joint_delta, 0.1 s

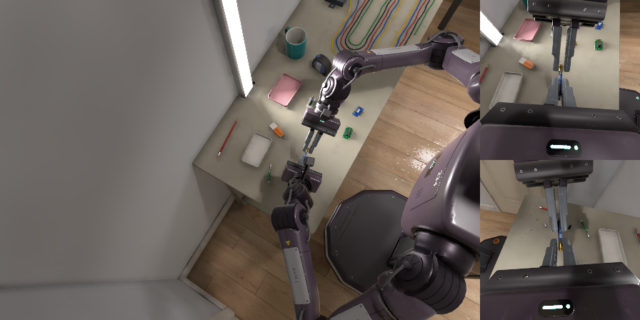R joints 40 43 -48 105 -65 4 -154, 443 -12 100, -1 78 -63, 96 18 20, 10. L joints 30 52 -45 121 -51 -13 -137, 435 31 100, 27 -71 -65, -96 -18 -20, 6. Torso joints 727. Camera 308 355 1145, 28 -20 -94, -84 -53 -14

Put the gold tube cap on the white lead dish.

R500500500500500500500490 L500500500500500500500494
